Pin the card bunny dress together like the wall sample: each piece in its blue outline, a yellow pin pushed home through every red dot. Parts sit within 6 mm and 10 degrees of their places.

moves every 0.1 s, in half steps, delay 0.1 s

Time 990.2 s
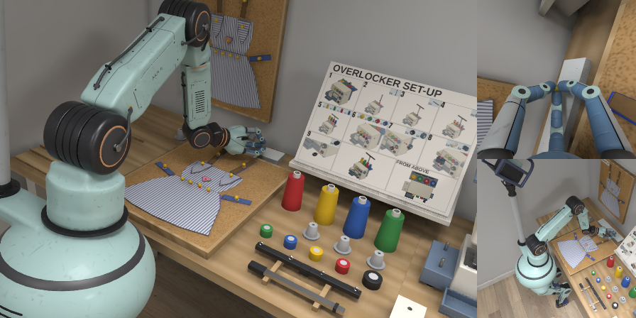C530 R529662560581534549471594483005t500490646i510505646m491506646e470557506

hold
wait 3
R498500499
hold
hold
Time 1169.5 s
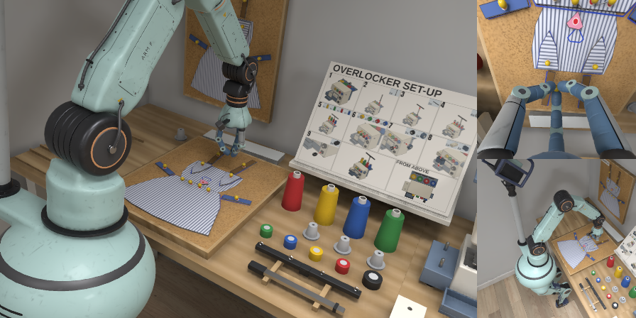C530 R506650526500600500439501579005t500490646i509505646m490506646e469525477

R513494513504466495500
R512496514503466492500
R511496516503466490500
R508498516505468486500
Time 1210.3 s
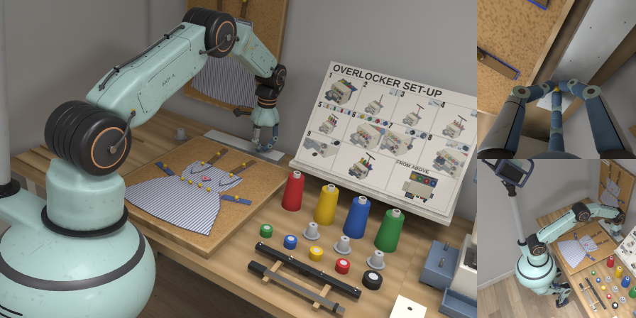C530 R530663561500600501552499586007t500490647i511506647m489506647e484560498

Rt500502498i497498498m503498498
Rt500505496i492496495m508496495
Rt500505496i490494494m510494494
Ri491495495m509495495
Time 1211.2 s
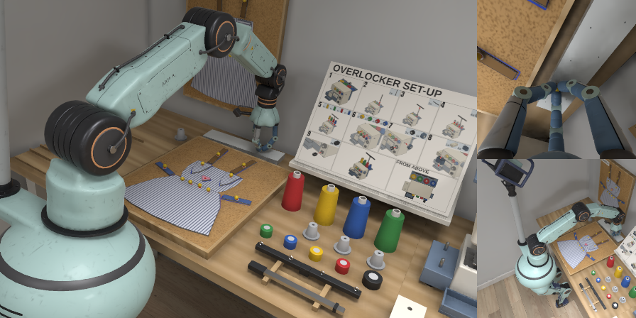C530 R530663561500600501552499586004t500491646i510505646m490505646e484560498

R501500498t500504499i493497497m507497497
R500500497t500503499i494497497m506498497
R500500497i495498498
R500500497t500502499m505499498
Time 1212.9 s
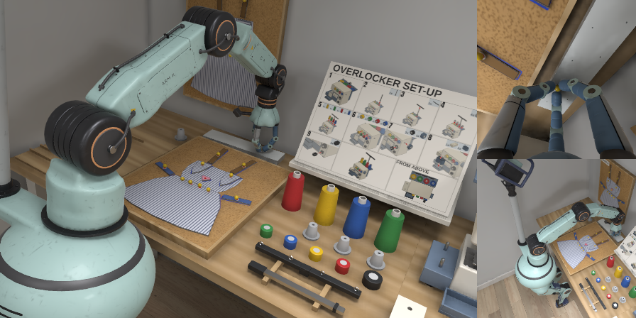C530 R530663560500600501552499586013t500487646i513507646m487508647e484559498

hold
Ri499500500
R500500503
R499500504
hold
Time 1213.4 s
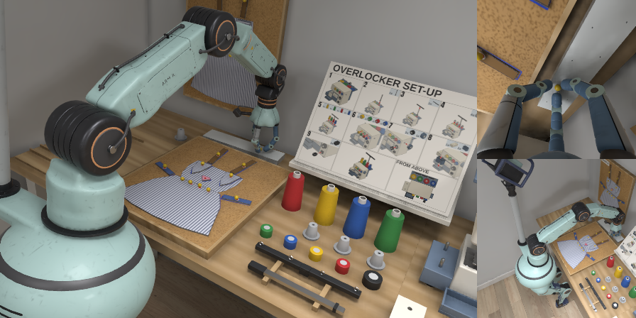C530 R530663561500600501552499586017t500484646i515508646m486509647e484560498

hold
hold
Rt500504500i496498500m504497500
hold
Rt500504500i496498500m504497500
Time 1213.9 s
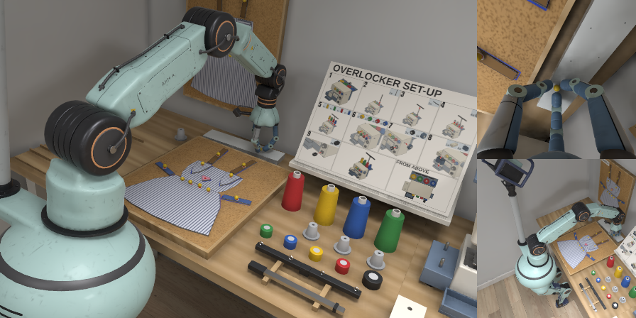C530 R530663561500600501552499586012t500487646i512507647m488507647e484560498

Rt500504500i496497500m505497500
Rt500504500i496497500m505497500
Rt500502500i499500500m501500500
Rt500503498i495498497m505497497
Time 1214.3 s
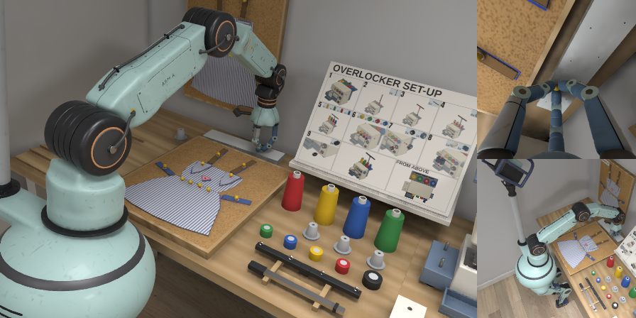C530 R530663561500600501552499586006t500489647i510506648m490506648e484560498

Rt500506496i491495494m509495494
hold
hold
hold
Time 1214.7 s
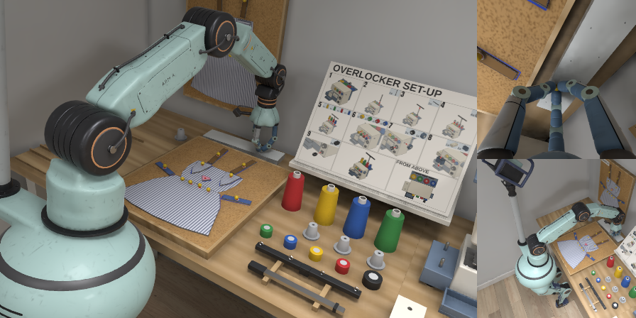C530 R530663561500600501552499586005t500490646i509505646m491505647e484560498

hold
R501500498t500504498i494497497m507496496
R500500497t500503498i495497497m506497496
R500500497t500503499i495498498m505497497
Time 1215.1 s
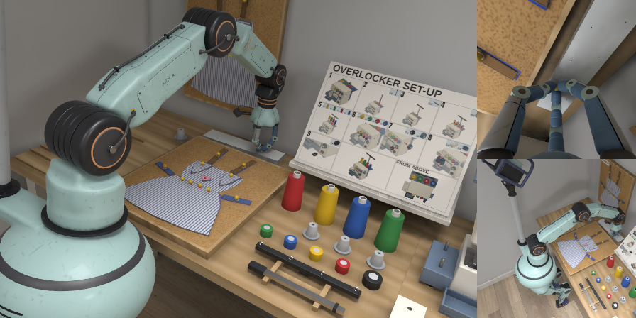C530 R530663561500600501552499586005t500490646i510505646m491505647e484559498

Rt500502499i496498498
Rm504498498
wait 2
Rt500501500i498499499m502499499
Rt500500501i499500500m500499500
Rt500498500i502501500m498501500
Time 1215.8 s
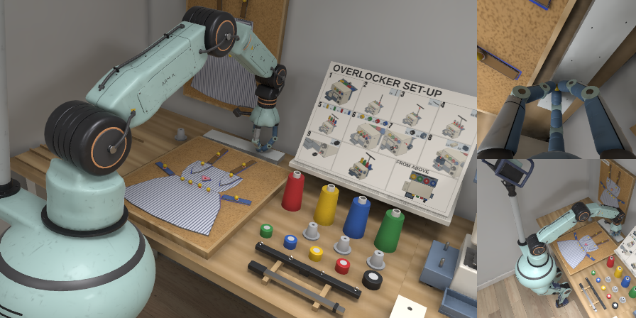C530 R530663561500600501552499586006t500489646i510506647m491506647e484559498

Rt500496500i504502500m496502500
Rt500496500
Rt500497500
Rt500498500m498501500
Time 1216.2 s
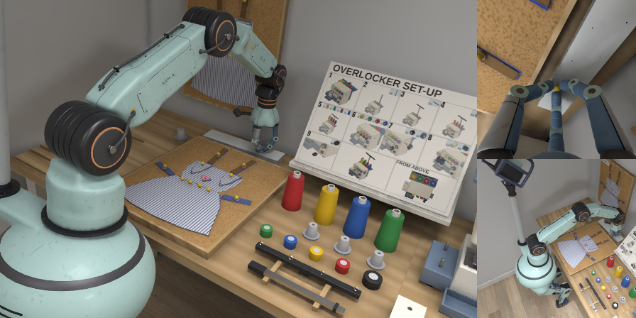C530 R530663561500600501552499586013t500486646i513508647m487507647e484559498

hold
Rt500499500
R500500503t500499500
hold
hold
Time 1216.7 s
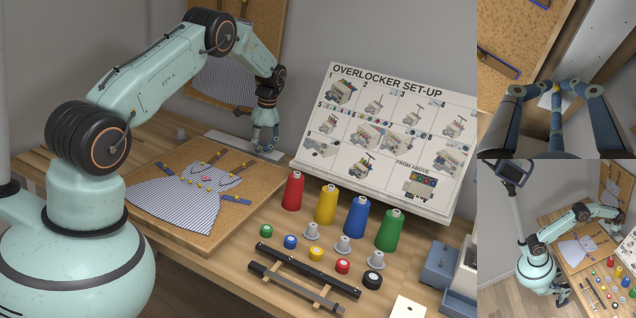C530 R530663561500600501552499586016t500484646i514508647m486508647e484560498

hold
hold
R499498502
R499498504
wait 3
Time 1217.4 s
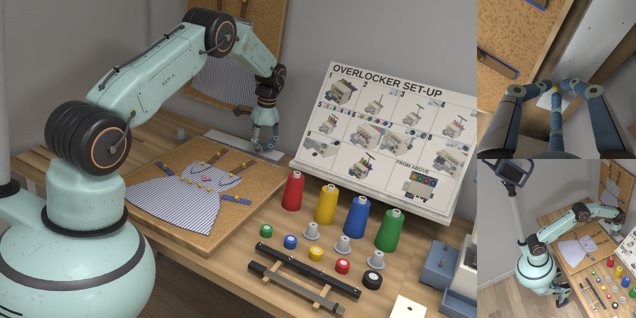C530 R530663561500600501552499586016t500484646i514508647m486508647e484560498

R500500497
R500502497
hold
hold
hold
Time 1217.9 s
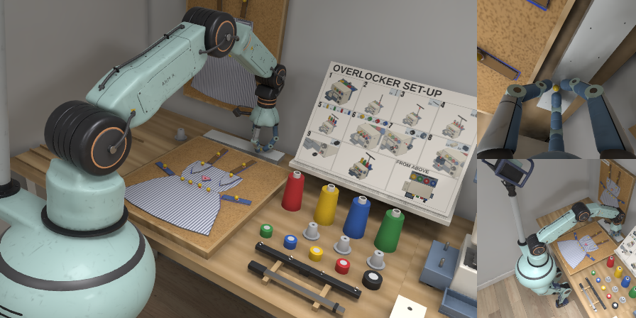C530 R530663561500600501552499586016t500484646i514508647m486508647e484560498

Rt500504500i495497500m504498500
hold
Rt500504500m504498500
Rt500504500i495497500m505497500
Rt500504500i495497500
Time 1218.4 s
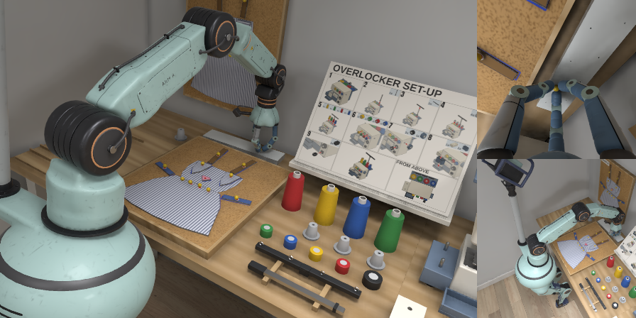C530 R530663561500600501552499586008t500488647i510506647m489506647e484560498

Rt500501499i497498498m502499498
Rt500504497i493496495m506496495
Rt500506496i491495493m509495494
Rm508495495
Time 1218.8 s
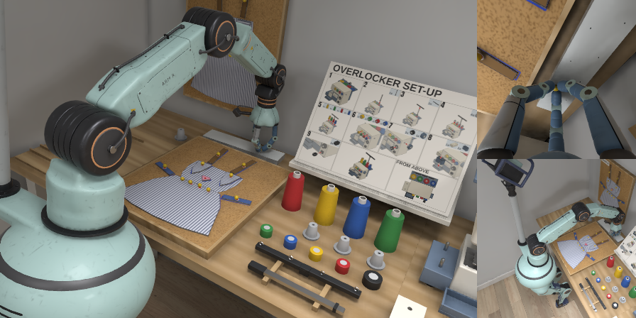C530 R530663561500600501552499586005t500489646i509505647m490505646e484560498

Ri492495495m508496496
hold
hold
Rt500503499i496498498m504498498
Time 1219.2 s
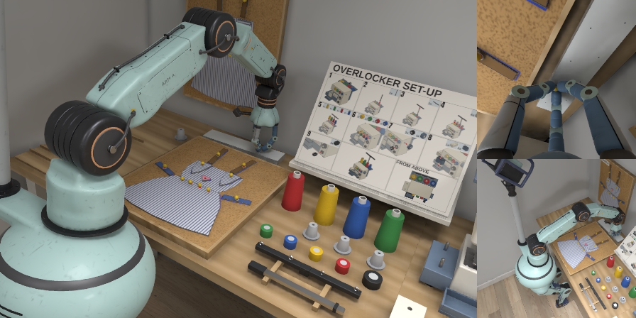C530 R530663561500600501552499586005t500489646i509505646m491505646e484560498

Rt500501500i499500500m500499500
Rt500498500i502501500m498501500
Rt500496500i503502500m497502500
hold
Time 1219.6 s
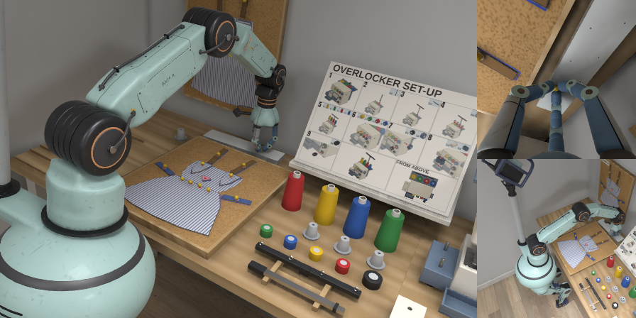C530 R530663561500600501552499586009t500487646i510506647m489506646e484560498

Rt500498500m498501500
Rt500499500i503501500m498501500
Ri502501500
Rt500499500i502501500
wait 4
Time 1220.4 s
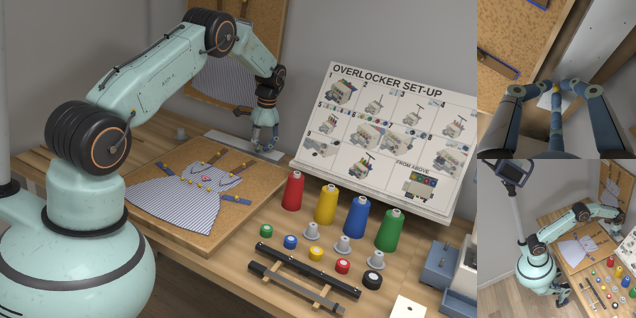C530 R530663561500600501552499586016t500484646i514508647m486508646e484560498

hold
R500498500
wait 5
R501502498
hold
hold
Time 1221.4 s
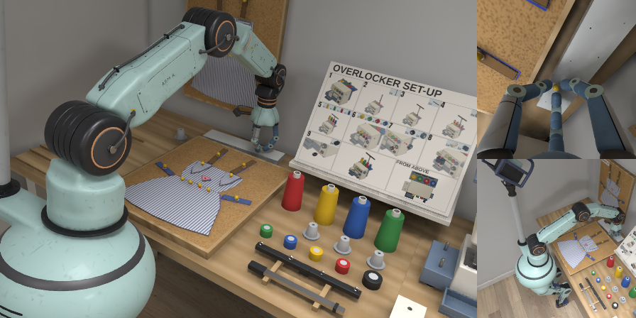C530 R530663561500600501552499586016t500484646i514508647m486508646e484560498

hold
hold
R499500502
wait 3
Rt500504500i495498500m504498500
hold
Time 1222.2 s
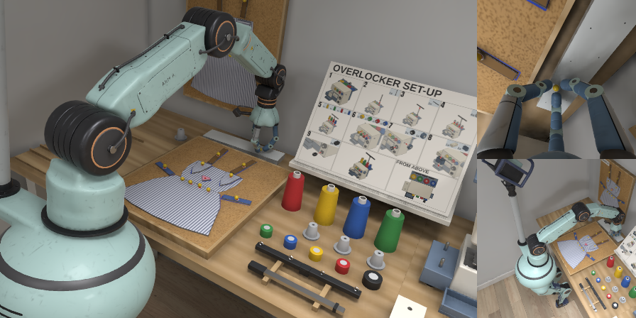C530 R530663561500600501552499586016t500484646i514508647m486508646e484560498

Ri495497500
Rt500504500i495497499m504498500
Rt500504500i495497499m504498500
Rt500500499i498499499m501499499
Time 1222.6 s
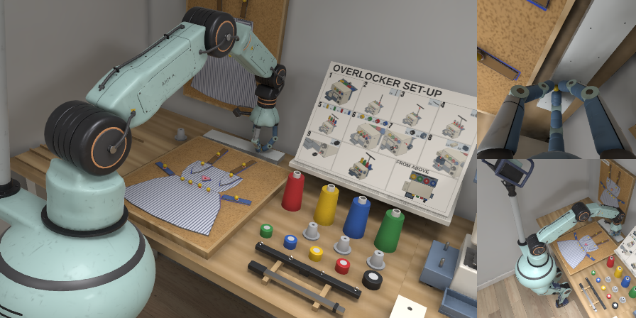C530 R530663561500600501552499586007t500488647i509506647m490506647e484560498

R500500500t500503498i494496497m505497497
Rt500506496i491494494m508495494
Rt500506497m508496495
Ri492495495
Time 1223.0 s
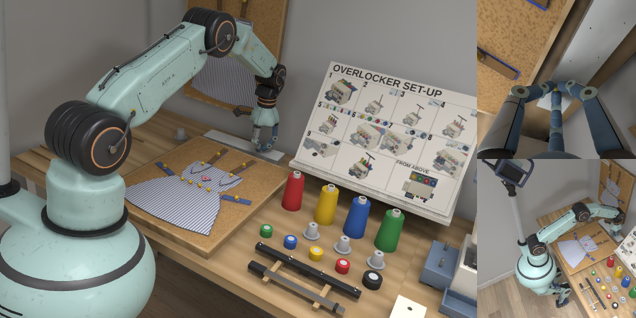C530 R530663561500600501552499586005t500489646i508505647m491505646e484560498

hold
hold
R500496500
R500492500
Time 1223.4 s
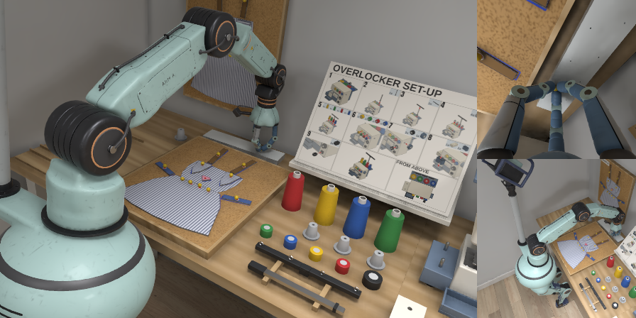C530 R530663561500600501552499586004t500489646i508505646m491505646e484560498

R500486500
R500482500
R500478500
R500476500
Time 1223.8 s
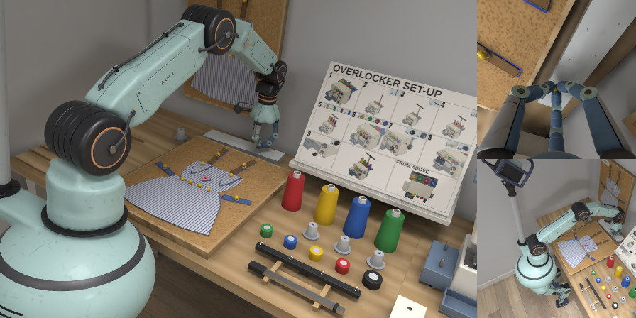C530 R530659561500600501552499586004t500489646i508504646m491505646e484557498

R500482500
R500490500t500503499
R500496500
Rt500501502i498499501m500500502
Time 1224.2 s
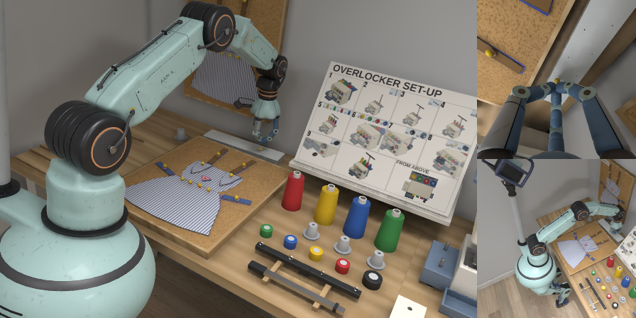C530 R530656561500600501552499586000t500491645i506503645m493504644e483556497

hold
Rt500502501m501500502
R500504500t500493500i508505500m494504501
R500512500
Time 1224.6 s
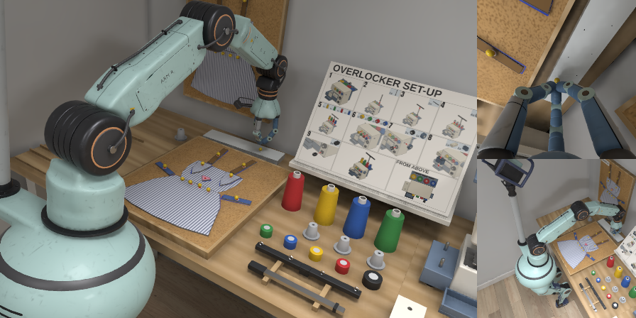C530 R530657561500600501552499586002t500490647i507504647m492505647e483556497

R500522500t500493500
R500524500499500502500
R502520501
hold
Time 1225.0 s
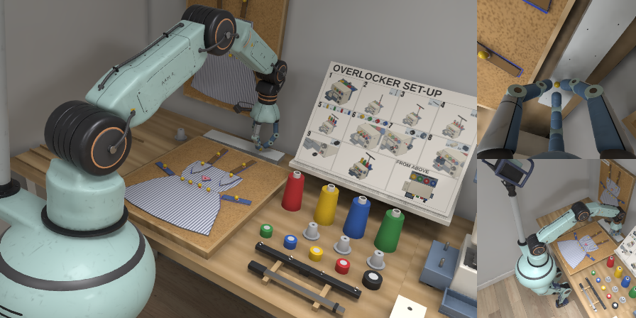C530 R530661561500600500552500586016t500484647i514508647m486508647e484559498

R500506500
R498508499
R498510499
R500506500
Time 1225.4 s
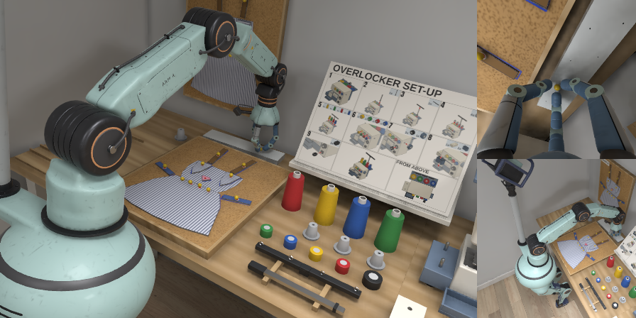C530 R530663561500600500552500586017t500483647i514508647m486508647e485560498

hold
hold
R502500501
hold
R502500501
